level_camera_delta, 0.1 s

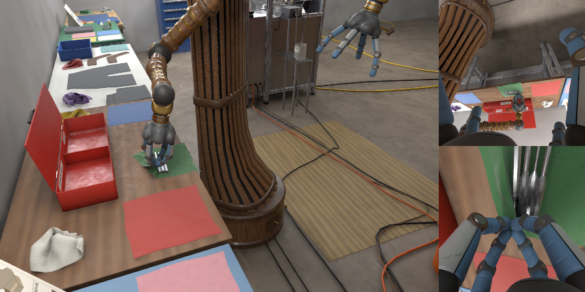R -274 700 1075, -21 97 -7, 89 16 -43, 7, tips 0 -14 177, 11 -1 176, 0 12 176, -12 0 176. L 462 358 1216, -34 94 -3, 73 25 -64, 195, tips 0 110 179, 146 0 157, 0 -110 179, -146 0 157. Base. Camera 1599, -2 51 86, 100 3 0

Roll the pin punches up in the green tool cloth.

R507502503498500506493t500503498i497500499m500497498r503500498 L500500500t500500500i500500501 B500500500
